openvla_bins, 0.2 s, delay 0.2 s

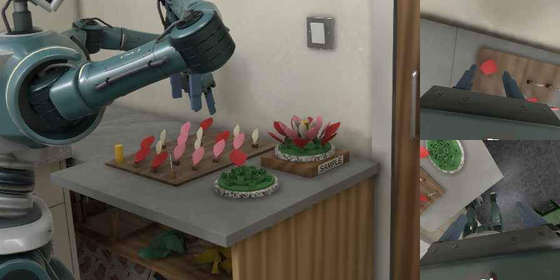R -49 -88 1452, 6 96 28, 36 24 -90, 110. L -17 -97 2171, 25 86 45, 70 16 -69, 58. Base. Camera 1472, -6 -96 -28

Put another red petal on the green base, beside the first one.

128 128 128 128 128 128 255 129 141 133 127 126 130 135 128 128 128
